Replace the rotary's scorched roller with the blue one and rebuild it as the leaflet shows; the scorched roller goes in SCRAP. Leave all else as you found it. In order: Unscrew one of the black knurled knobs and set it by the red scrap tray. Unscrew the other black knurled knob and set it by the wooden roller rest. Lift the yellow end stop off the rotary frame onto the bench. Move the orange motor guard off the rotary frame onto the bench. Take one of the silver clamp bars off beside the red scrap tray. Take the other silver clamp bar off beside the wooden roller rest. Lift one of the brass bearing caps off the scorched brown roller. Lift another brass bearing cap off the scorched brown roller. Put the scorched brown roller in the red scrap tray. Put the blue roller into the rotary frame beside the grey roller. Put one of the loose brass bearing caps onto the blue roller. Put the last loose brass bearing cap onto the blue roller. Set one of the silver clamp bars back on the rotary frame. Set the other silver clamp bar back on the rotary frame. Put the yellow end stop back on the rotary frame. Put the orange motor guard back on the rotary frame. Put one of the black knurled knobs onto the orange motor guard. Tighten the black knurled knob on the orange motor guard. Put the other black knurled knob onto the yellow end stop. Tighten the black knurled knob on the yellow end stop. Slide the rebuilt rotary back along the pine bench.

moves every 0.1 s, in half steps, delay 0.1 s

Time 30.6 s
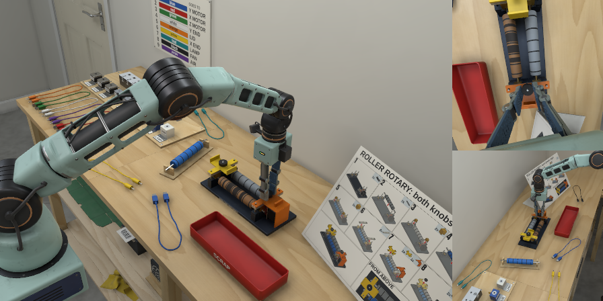C534 R534700491500600501556500583026e478595434

R500502500500388500500
R500502500499390502500
R500502500499392502500
R500502500500410500500
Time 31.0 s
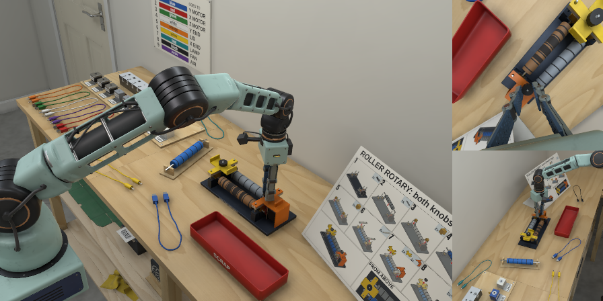C534 R534700491500600501486499599026e480598430

R500504500500432500511
R500504500500462500500
hold
hold
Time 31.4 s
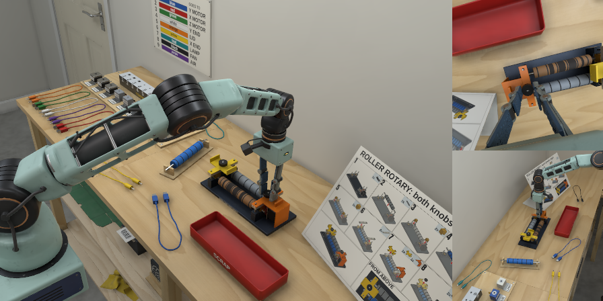C534 R534700491500600500431500572034e482600427

hold
hold
R500498500500546500500
R500498500500592500500
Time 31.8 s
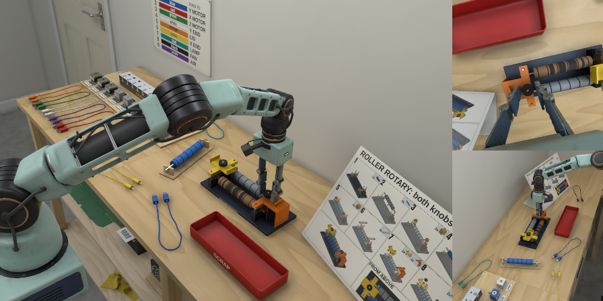C534 R534700491500600500434500575037e482600427

R500498500500608500500
R500500500500612500500
R502500501500610500500
R500500500500610500500
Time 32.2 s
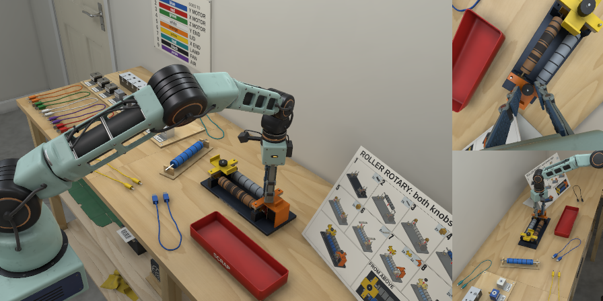C534 R534700491500600501500499600037e479597431

R500500500500610500500
R500500500500610500500e489492516
R500500500500610500500
R500500500500608500500
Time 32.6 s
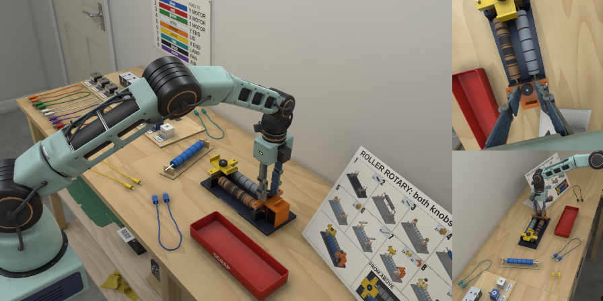C534 R534700491500600501581500559037e477594435

R500498500500610500500
R500498500498612499500
R501500498498610499500
R500500500500608500500
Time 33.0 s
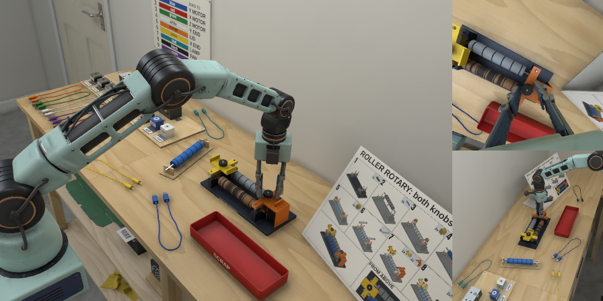C534 R534700491500600500598500480037e473592440

R500500500500610500500
R500500500500610500500
R500500500500610500500
R500500500500610500500
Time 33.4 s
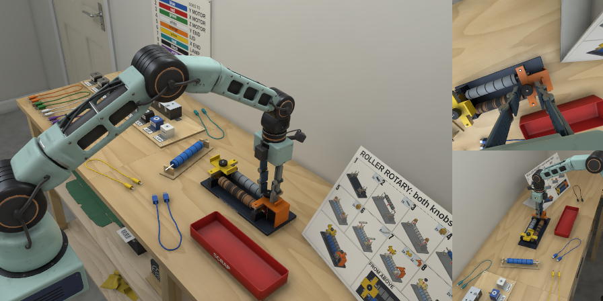C534 R534700491500600500560500420037e470592445

R500500500500610500500
R498500499500610500500
R498500499500610500500
R499500502498610499500
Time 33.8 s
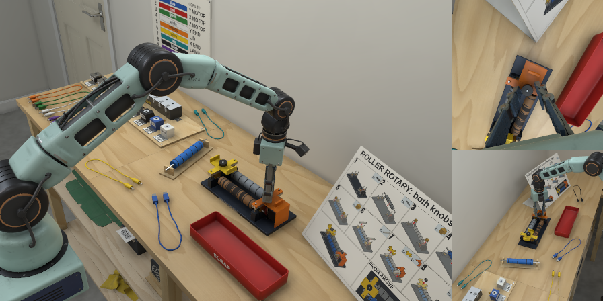C534 R534700491500600500481500402037e467592450

R499500502498610499500
R499500502500610500500
R498500499500610500500
R500500500500610500500
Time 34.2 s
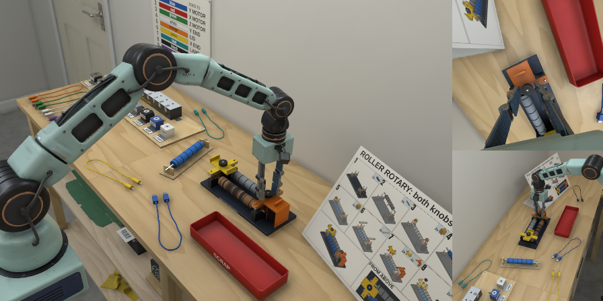C534 R534700491499600500414500448037e463593456

R500500500500612500500
R500500500498610499500
R499500502498610499500
R501500503501606498500
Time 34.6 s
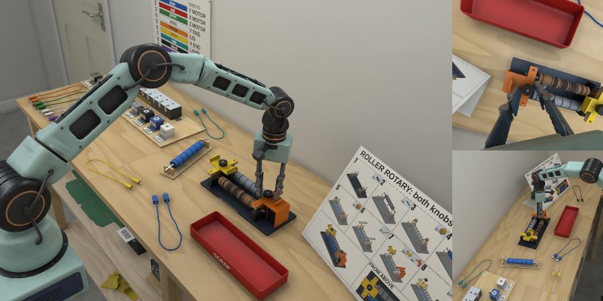C534 R534700491499600500408499539037e460595461

R502500501501590498500
R500500500500568500500
R500500500500538500500
hold
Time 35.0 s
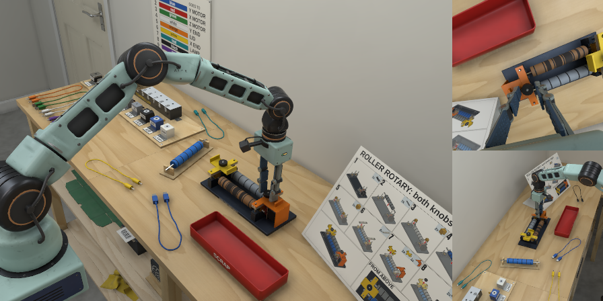C534 R534700491500600501447499585037e458597464

hold
R500500500500498500463
R500500500
hold
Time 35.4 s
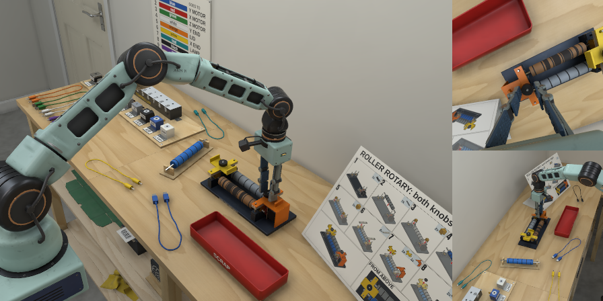C534 R534700491500600501449499586035e457597465

hold
hold
hold
hold
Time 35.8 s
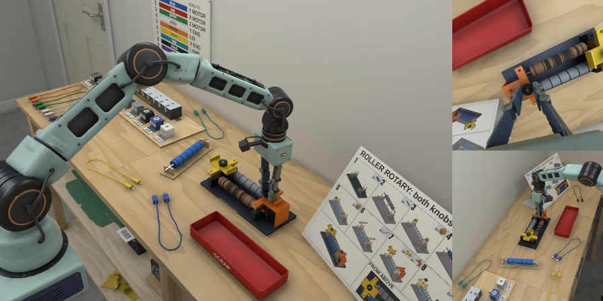C534 R534700491500600501448499586026e457597465

hold
R499498502500454500500
R500498500499408502500
R500500500499390502500
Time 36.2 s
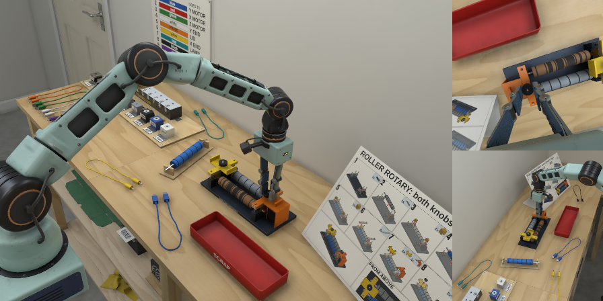C534 R534700491500600501430499571026e458596464

R498500499500390500500
R498500499500390500500
R498500499500390500500
R499500497500390500500
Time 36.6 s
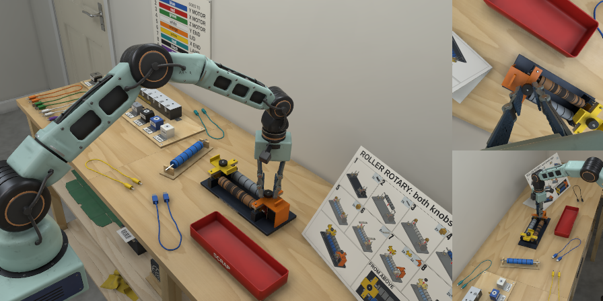C534 R534700491500600500400500506026e461594460

R499500497500390500500
R501500498500390500500
R501500498499390502500
R501500498499388502500
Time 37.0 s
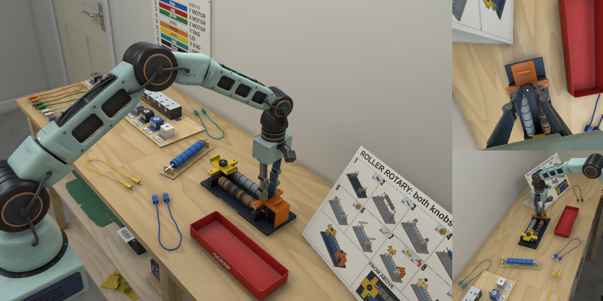C534 R534700491500600500436500423026e463592455

R502500497499388502500
R502500497499390502500
R502500497499390502500
R504500498499390502500
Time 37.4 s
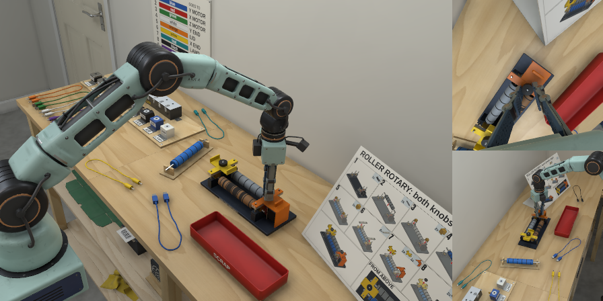C534 R534700491501600500504500400026e467591449

R503500499499390502500
R503502499500390500500
R503502499500390500500
R503502499500390500500
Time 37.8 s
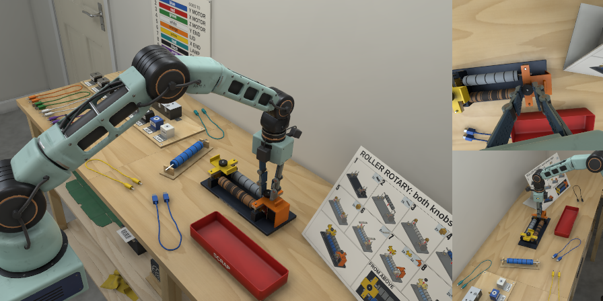C534 R534700491500600501583500444026e470592444

R503502499500390500500
R503502499500390500500e521508470
R503502499500390500500
R502502501500390500500
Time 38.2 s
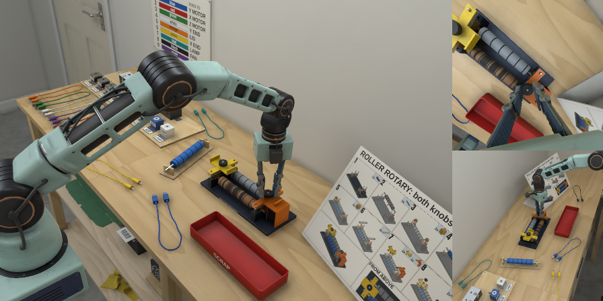C534 R534700491500600500599500514026e474593439

R502502501500390500500
R502502501500390500500
R500502500500388500500
R500502500499388502500
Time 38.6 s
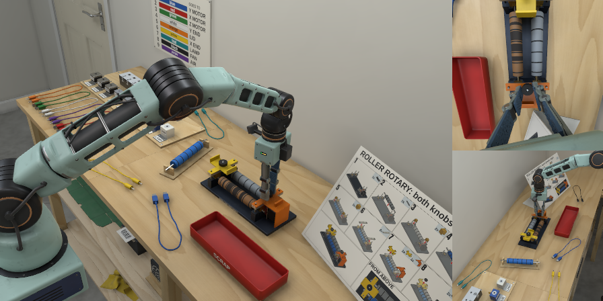C534 R534700491500600501556500583026e477595434

R500502500499390502500
R500502500499390502500
R500502500499394502500
R498502499500408500500
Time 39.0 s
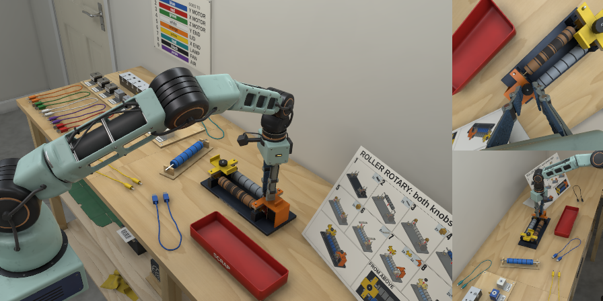C534 R534700491500600500476500597026e480597430

R498502499502432501511
R498502499499462502500
R500502500
hold
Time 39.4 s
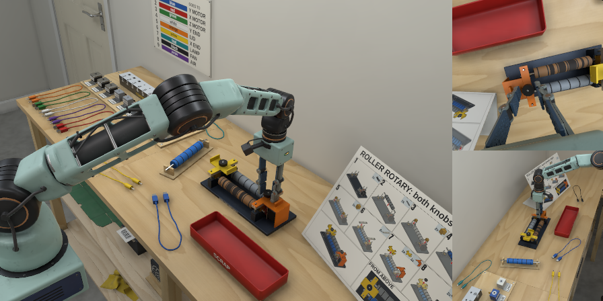C534 R534700491500600500430500572037e482599427

hold
hold
R500500500500546500500
R500500500501592498500
R501498503501608498500
